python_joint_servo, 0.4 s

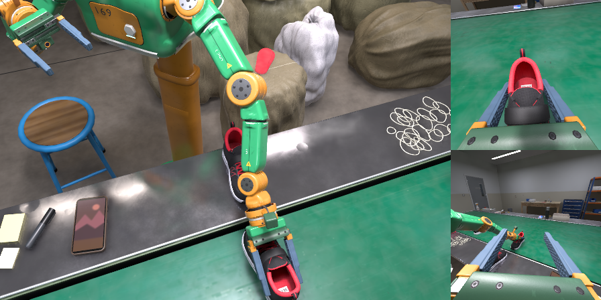R joints 25 29 -10 144 -101 61 1, 317 27 382, 32 95 -7, 94 -32 -11, 80. L joints 47 57 -99 42 -9 -21 -45, 430 565 36, 59 59 -55, 70 -71 0, 65. Torso joints 835. Camera 718 559 839, -56 -26 -79, -43 90 1
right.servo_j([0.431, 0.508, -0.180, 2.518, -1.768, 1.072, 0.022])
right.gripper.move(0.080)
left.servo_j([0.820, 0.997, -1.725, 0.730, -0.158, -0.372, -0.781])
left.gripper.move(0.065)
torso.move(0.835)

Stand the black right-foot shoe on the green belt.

right.servo_j([0.436, 0.504, -0.186, 2.514, -1.772, 1.072, 0.023])
left.servo_j([0.815, 0.982, -1.725, 0.704, -0.157, -0.358, -0.778])
left.gripper.move(0.055)
